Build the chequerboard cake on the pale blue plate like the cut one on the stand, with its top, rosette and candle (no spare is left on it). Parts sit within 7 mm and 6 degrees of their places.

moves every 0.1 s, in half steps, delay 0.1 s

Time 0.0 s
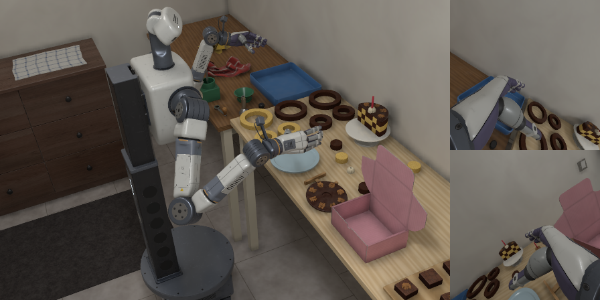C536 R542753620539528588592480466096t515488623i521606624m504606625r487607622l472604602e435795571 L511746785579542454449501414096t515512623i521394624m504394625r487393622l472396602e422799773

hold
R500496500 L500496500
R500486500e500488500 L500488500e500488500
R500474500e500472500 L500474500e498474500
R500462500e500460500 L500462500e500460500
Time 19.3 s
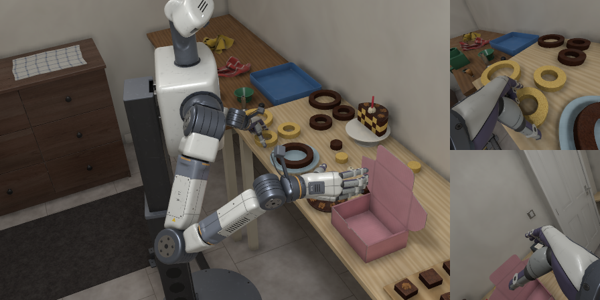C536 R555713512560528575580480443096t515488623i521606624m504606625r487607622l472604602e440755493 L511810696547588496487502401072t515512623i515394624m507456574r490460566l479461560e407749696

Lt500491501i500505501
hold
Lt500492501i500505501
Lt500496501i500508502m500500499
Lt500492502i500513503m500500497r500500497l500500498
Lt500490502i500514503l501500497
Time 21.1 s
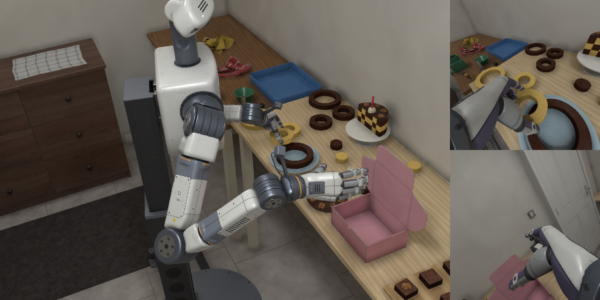C536 R555713512560528575580480443096t515488623i521606624m504606625r487607622l472604602e440755493 L530794672547588495488501401058t515503625i515403626m507456563r490459557l478459551e431767682

L540526447e544524454
L527524463e529514469
L515516477
L506506492
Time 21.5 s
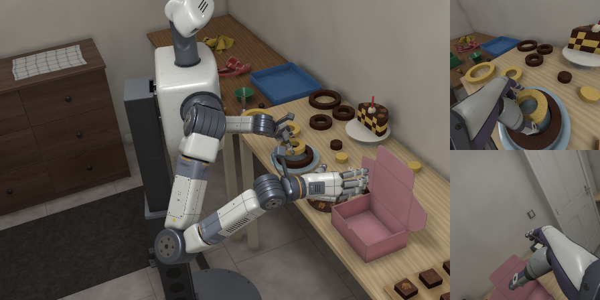C536 R555713512560528575580480443096t515488623i521606624m504606625r487607622l472604602e440755493 L537799662547588495488502401058t515502625i515403626m507455562r490458556l478458551e438771675

hold
hold
hold
L500506502
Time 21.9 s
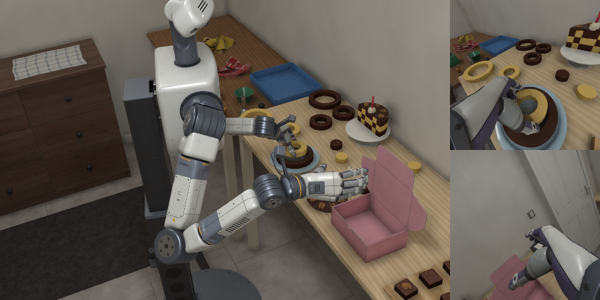C536 R555713512560528575580480443096t515488623i521606624m504606625r487607622l472604602e440755493 L538799661547588495487501401057t515501625i515404626m507455562r490458556l478458551e438771674

L498514502
L498518502
L500518500
L500518500
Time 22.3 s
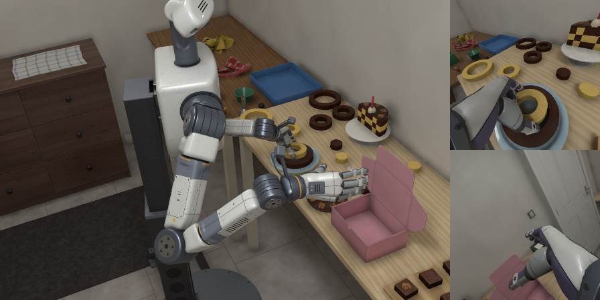C536 R555713512560528575580480443096t515488623i521606624m504606625r487607622l472604602e440755493 L538803662547588495487501401057t515501625i515404626m507455562r490458556l478458551e437771674

L500516500
hold
L500504500
Lt499492501i500507501r500499500
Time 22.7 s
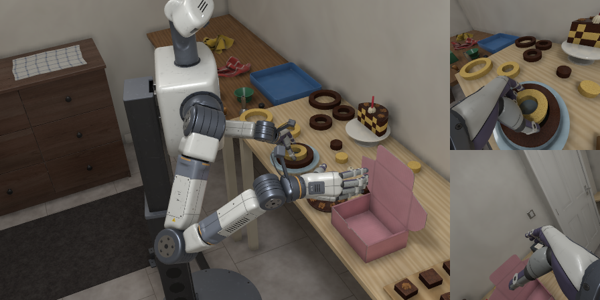C536 R555713512560528575580480443096t515488623i521606624m504606625r487607622l472604602e440755493 L538805661547588495487501401056t516501625i515405626m507455562r490458556l478458551e437771674

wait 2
L500498500t499496500i500504500
Lt500501500i501500500r500501500
L500496500t500503500i500498500
L500494500t500504500i500496500
L500488500t500509498i500493498m500501503r500501502l500501501
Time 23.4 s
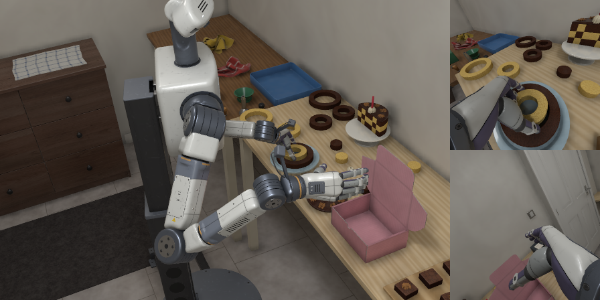C536 R555713512560528575580480443096t515488623i521606624m504606625r487607622l472604602e440755493 L538804662547588495487501401060t516504625i515403626m507455562r490458556l478458551e437771674

L500482500i500493498m500502507r500502503l500501503
L500478500t499506499m500501509r500501506l500501503
L500476500r500500504l501501505e508500506
L500484500m500500505r500500503
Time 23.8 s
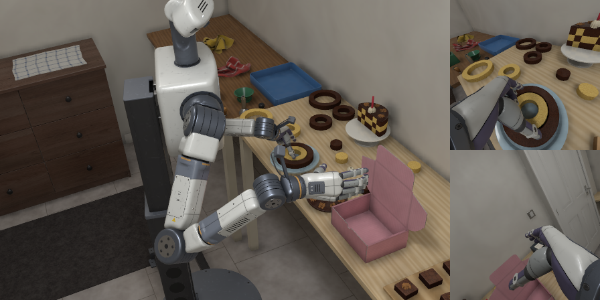C536 R555713512560528575580480443096t515488623i521606624m504606625r487607622l472604602e440755493 L537800661547588495487501401071t515512623i515396624m507457570r490460561l478460554e437771674

Lr500500502l500500503
L500500500r500500502l500500502
Lr500500502
Li500499500r500500502
L508494504t500485501i500512501r500500502l501501501
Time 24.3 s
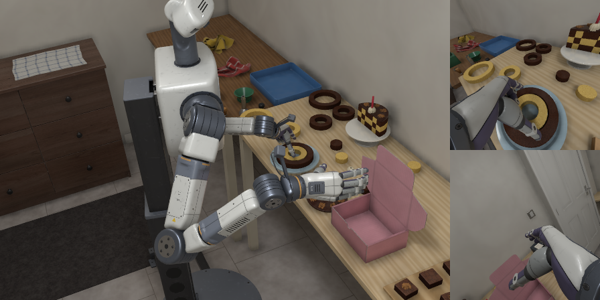C536 R555713512560528575580480443096t515488623i521606624m504606625r487607622l472604602e440755493 L538799662547588495487501401071t515512623i515395624m507457574r490460564l478460558e438771675

L524484511500502496500i500511501
L549478522498506490500t500487501i500514501
L573480535497510484500i500506500
L592488543495514478500i500506500e541490539
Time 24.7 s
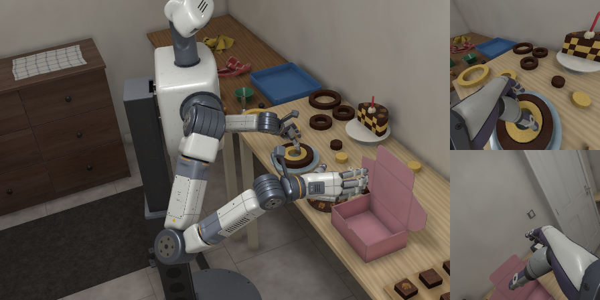C536 R555713511560528575580480443096t515488623i521606624m504606625r487607622l472604602e440755493 L547795666552585492484501401047t515495626i515411626m507457574r490460566l479461559e443771677

L600500547495514476500t500498498e542486543
L600514549495514476500t500502500i500505500e539486537
L594526547495514476500t500495500i500509500m500500498r500499498l500499498e537490527
L579534537495512480500t500498500i500502500m500499500r500499500l500500501e533494517
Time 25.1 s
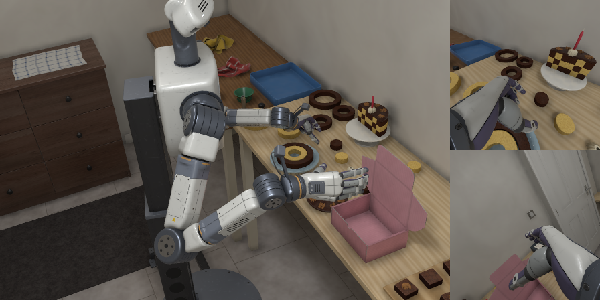C536 R555713512560528575580480443096t515488623i521606624m504606625r487607622l472604602e440754493 L566796674563576485475501403045t515496625i515415625m507457574r490460566l479461559e450769683

L557534528498508488500t500493500i500503500m500500499r500500499l500500499e528496507
L533526515498504494500t500500499i500495500m500500502r500500501l500500501e518498501
L512514506t500501500
Lr500500501
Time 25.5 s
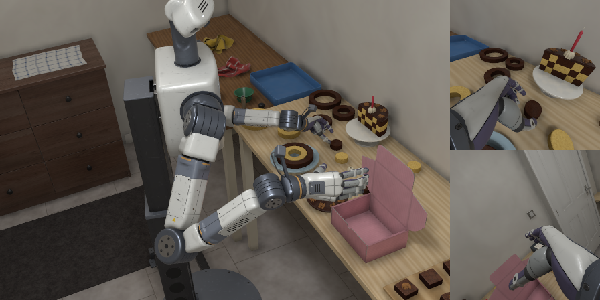C536 R555713512560528575580480443096t515488623i521606624m504606625r487607622l472604602e440755493 L576802679568571480470501405041t515492624i515415625m507457574r490459565l479461559e456768686

Lt500501500
hold
L502502500
L510506498
L518512493
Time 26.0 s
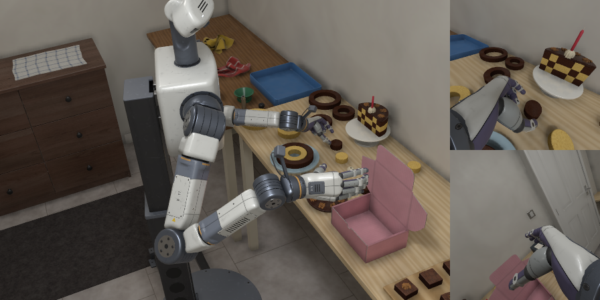C536 R555713512560528575580480443096t515488623i521606624m504606625r487607622l472604602e440755493 L577803679568571480470501405042t515493624i515414625m507457575r490460566l479461559e457768685

L524522491
L524532493
L518532493
L510526498
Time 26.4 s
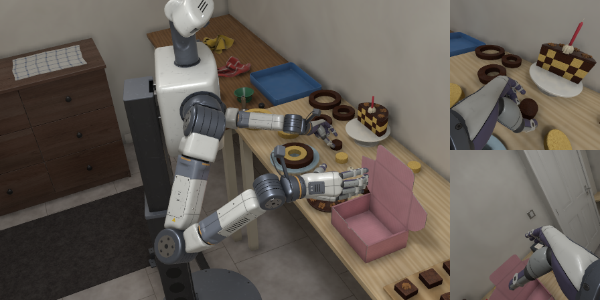C536 R555713512560528575580480443096t515488623i521606624m504606625r487607622l472604602e440755493 L581808677568571480470501405042t515493624i515414625m507457575r490460566l479461559e461769681

L502514498
hold
hold
Lt500495500i500505500
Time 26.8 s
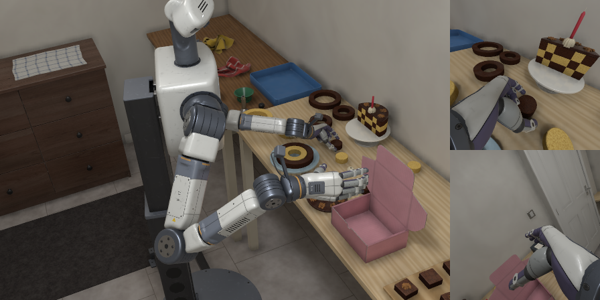C536 R555713512560528575580480443096t515488623i521606624m504606625r487607622l472604602e440755493 L582810677568571480470501405042t515493624i515414625m507457575r490460566l479461559e461769680

hold
Lt500495500i500505500
Lt500496500i500505500
Lt500497500i500505500
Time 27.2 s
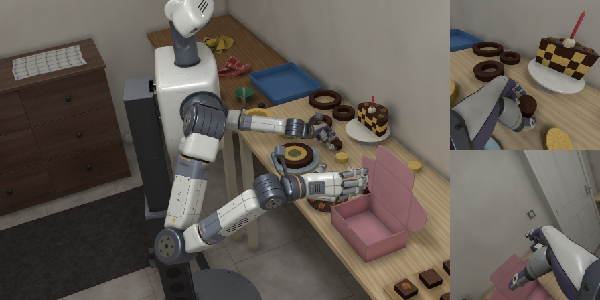C536 R555713512560528575580480443096t515488623i521606624m504606625r487607622l472604602e440755493 L582810677568571480470501405035t515488624i515420625m507457575r490460566l479461559e461769680

Lt500497500i500505500
Lt500496500i500505500
Lt500496500i500505500
Lt500499500i500501500
Lt500496499i500504499m500500498r500500498l500500499
L500492500m500500497r500500497l500500497
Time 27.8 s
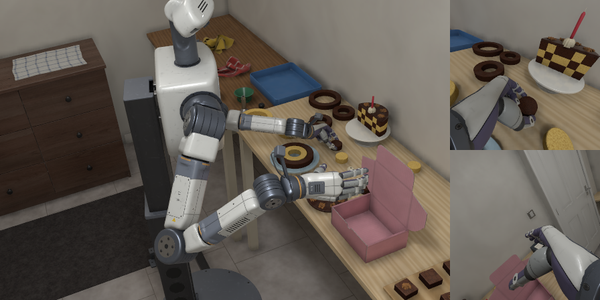C536 R555713512560528575580480443096t515488623i521606624m504606625r487607622l472604602e440755493 L582810677568571480470501405029t515485624i515425626m507457575r490460566l479461559e461769680

L498474500t500494499i500506499m500500497e498496512
L482458495m500500497r500500497l501500498e485496517
L451450484m500500497l501499498e459498515
L423456473m500500497r500499498e432500510
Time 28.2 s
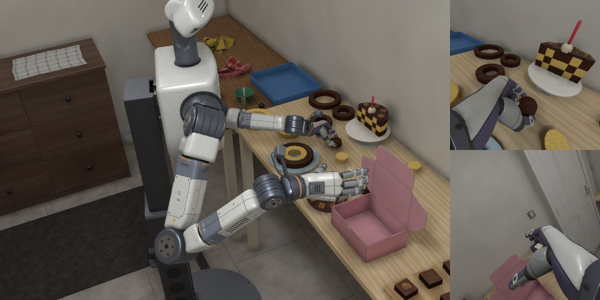C536 R555713512560528575580480443096t515488623i521606624m504606625r487607622l472604602e440755493 L581805676568571480470501405027t515484624i515427625m507457571r490460563l479461557e460768682

L405468467e418500507
L397482464e410498501
L395490464e408494497
L397496464e408488495
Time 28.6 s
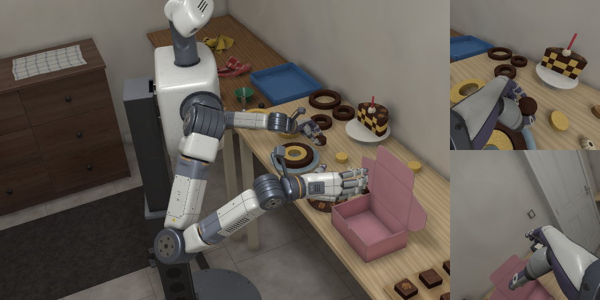C536 R555713512560528575580480443096t515488623i521606624m504606625r487607622l472604602e440755493 L559798669568571480470501405026t515483624i515427625m507457568r490459561l479460555e439768684

L401502463e412484493
L417508471e426484493
L439512478e446488492
L468512489e470492495
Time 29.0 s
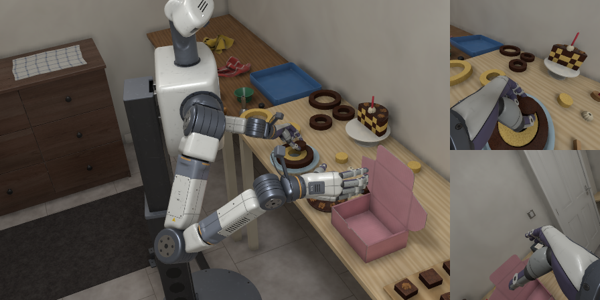C536 R555713512560528575580480443096t515488623i521606624m504606625r487607622l472604602e440755493 L542798663568571480470501404026t515483624i515427625m507457568r490459561l479460555e426765683

L488508494e488496498
hold
L500500500
hold
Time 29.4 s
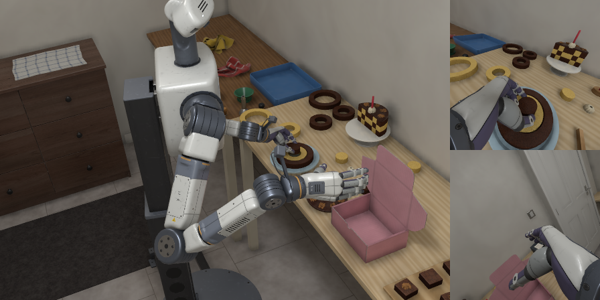C536 R555713512560528575580480443096t515488623i521606624m504606625r487607622l472604602e440755493 L537800661568571480470501405026t515483624i515428625m507457568r490459561l479460555e422764682

hold
L502506504
L502512506
L502516504
L500518502
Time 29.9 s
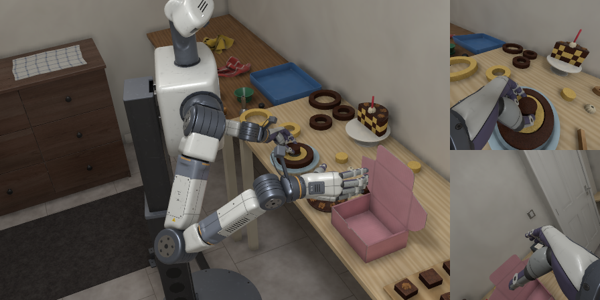C536 R555713512560528575580480443096t515488623i521606624m504606625r487607622l472604602e440755493 L537801662568571480470501405025t515482624i515428625m507457568r490459561l479460555e422764682

L500518500
L500516500
hold
L500504500
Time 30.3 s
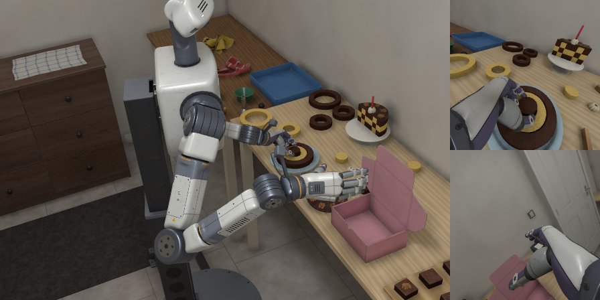C536 R555713512560528575580480443096t515488623i521606624m504606625r487607622l472604602e440755493 L538804662568571480470501405025t515482624i515428625m507457568r490459561l479460555e422765681

hold
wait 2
L500500500t499498500i500502500
L500498500t500501500i500501500
L500496500t500502500i500498500
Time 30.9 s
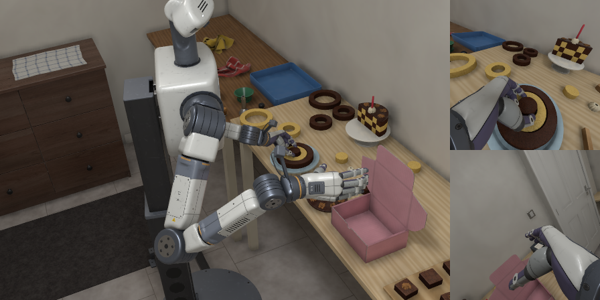C536 R555713512560528575580480443096t515488623i521606624m504606625r487607622l472604602e440755493 L537805662568571480470501405026t516482624i515427625m507457568r490459561l479460555e422765681

L500492502t500504500i500496500
L498482504502498500500t500509500i500489500m500500502r500500501l500500501
L492472512502496502500t500507500m500500504r500500502l500501502
L479464533504490504500m500500504r500501503l500502503e487488516
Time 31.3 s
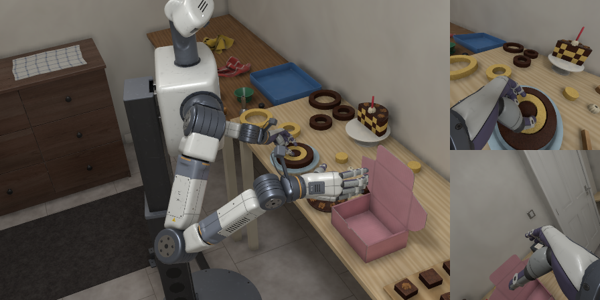C536 R555713512560528575580480443096t515488623i521606624m504606625r487607622l472604602e440755493 L537801663568571481472502404038t515490624i515418625m507457570r490459562l479460556e421764682

L464460557508484506500m500500503r500501503e477480525
L453468576510480508500m500500502l500500502e469478523
L447478584512476510500r500500502e467478519
L447486584512474510500l500500501e468480513
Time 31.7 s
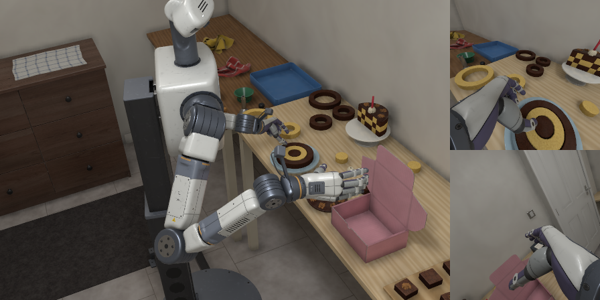C536 R555713512560528575580480443096t515488623i521606624m504606625r487607622l472604602e440755493 L529795676566575493482506402040t516491624i515416625m507457573r490460565l479461559e417761685

L449492584512472510500e472482507
L447500586514470512500e476484505
L447506584514472512500e480484505
L447512586514472512500e480486505
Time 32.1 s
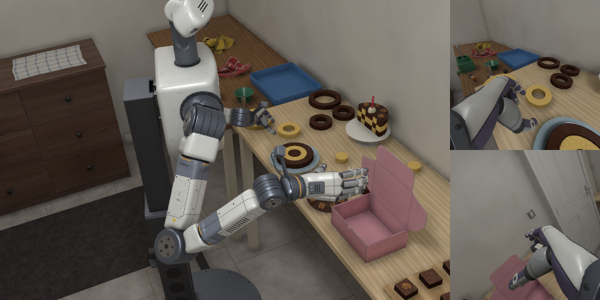C536 R555713512560528575580480443096t515488623i521606624m504606625r487607622l472604602e440755493 L518794694559579513501515401040t516491624i515416625m507457574r490460566l479461559e411757688

L447516586512474512500e482486507
L451522580510476510500e484486507
L455526576508480508500e486486506
L464526559506486506500e488488506
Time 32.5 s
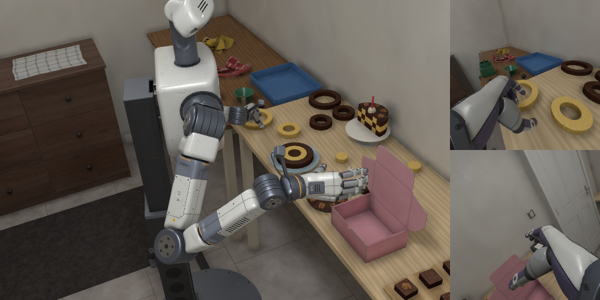C536 R555713512560528575580480443096t515488623i521606624m504606625r487607622l472604602e440755493 L506799715549582530519524405040t516491624i515416625m507457574r490460566l479461559e406753690

L475520541e490490506
L487512520e494494504
L494504506502498500500e498498502
L500500500e502502500
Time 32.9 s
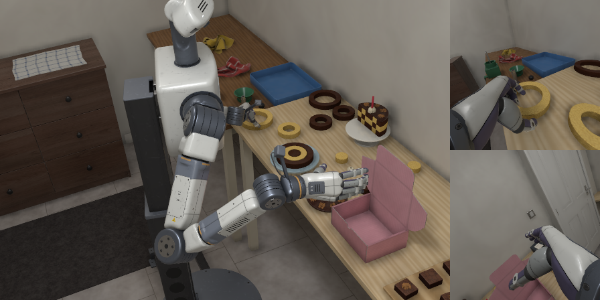C536 R555713512560528575580480443096t515488623i521606624m504606625r487607622l472604602e440755493 L502802720547582533521526406040t516491624i515416625m507457574r490460566l479461559e405751691

L502500498500500500500
hold
hold
L506508502t499487500i500512500
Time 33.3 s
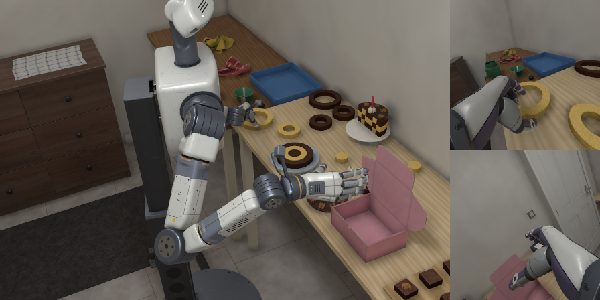C536 R555713512560528575580480443096t515488623i521606624m504606625r487607622l472604602e440755493 L502802720547582533521526406040t516491624i515416625m507457574r490460566l479461559e405751691

L514518504
L518530503t500499500i501501500
L516538503t501496500i501504500m500500499r500500499l500499499
L510536502t500498500i500503500m500500501r499500500l501500500
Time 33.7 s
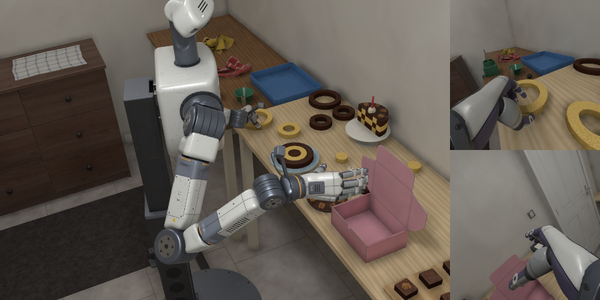C536 R555713512560528575580480443096t515488623i521606624m504606625r487607622l472604602e440755493 L505806721547582533521526406028t515483624i515424625m507457574r490460566l478461559e407753690

L504528500t500497500
L500516500i500501500r500500501l500500501
Lt500496499i500505499m500500498r500500499l500500499
Lt499496500m500500497r500500497l500500497
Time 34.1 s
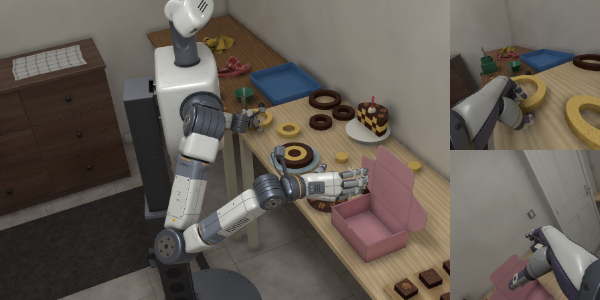C536 R555713511560528575580480443096t515488623i521606624m504606625r487607622l472604602e440755493 L506811721547582533521526406021t516479624i515429625m507457574r490460566l479461559e409756688

Lm500500497
Lt499498500m500500497r500500497l501500497
L500502500t499498501i500502501m499500503r500500503l500500503
Lt499498501l500500503
Lt499497501i500503501
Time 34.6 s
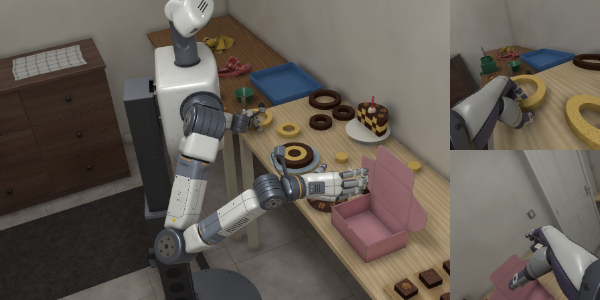C536 R555713512560528575580480443096t515488623i521606624m504606625r487607622l472604602e440755493 L506811721547582533521526406015t516475624i515432625m507457571r490460563l479461557e410756688

Lt499496500i500505500m500499501
Lt498495500i500506500
Lt498495500
Lt499497499i501505499
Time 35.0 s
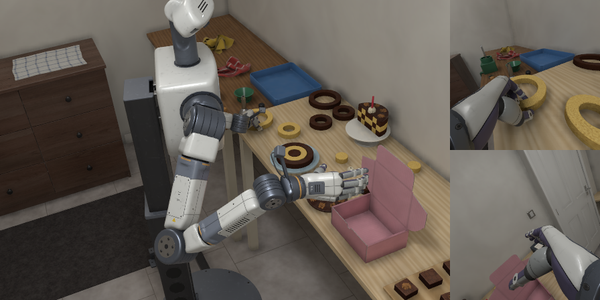C536 R555713512560528575580480443096t515488623i521606624m504606625r487607622l472604602e440755493 L506811721547582533521526406010t516471625i515436626m506456574r490460566l478461559e410756688

Lt500493497i502509497m500500498r500499498l501500498
Lt500489496i502513495m500500497r500500497
Lt500492498i501508498m500500497r500500497l501500497
L500490500t499495499i500504499m500500497r500500497
L502474496m500500497r500500497l500500498e498492510
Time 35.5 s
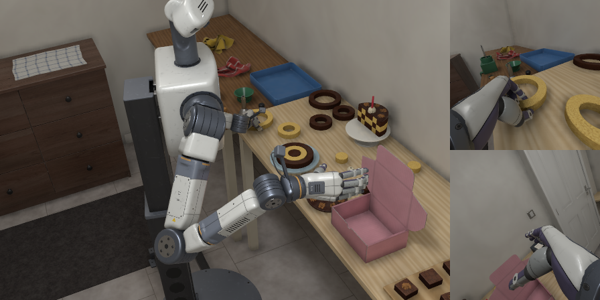C536 R555713512560528575580480443096t515488623i521606624m504606625r487607622l472604602e440755493 L506811721547582533521526406010t516471624i516437625m506456571r490460563l479461557e410756688

L509460480502504500500m500500497r500500497l500499498
L518452451502506500500m500500497r500499498
L529454427500510500500t500494499i501506498l500499499e511516484
L537460411500512500500t500493499i501508498m500500498r500499498l500499498e521524477
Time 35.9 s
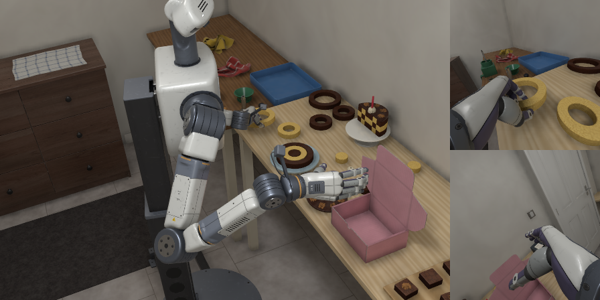C536 R555713512560528575580480443096t515488623i521606624m504606625r487607622l472604602e440755493 L508803714548582532519526405010t516471624i515436626m506456568r490459560l479460554e409755689

L539472403500514500500t500492498i501509497m500500497r500499498e527530471
L539480401500514500500t500491497i502510497r500499498l500499498e531532465
L541484401500516500500t500490497i502511497m500499498r500499498l500499498e533530461
L541486401500516500500t500489497m500499498e535528459
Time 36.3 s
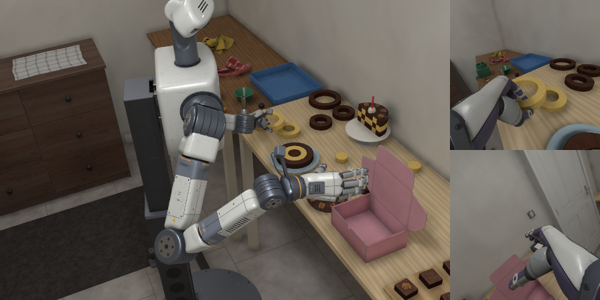C536 R555713512560528575580480443096t515488623i521606624m504606625r487607622l472604602e440755493 L516797694550582527509526404009t516470624i515437625m506456565r490458558l478459552e414761683

L541490399500516500500r499499498e537528457
L541494399500516500500e539528457
L541496399500516500500e538528453
L539498399500516500500e540524449
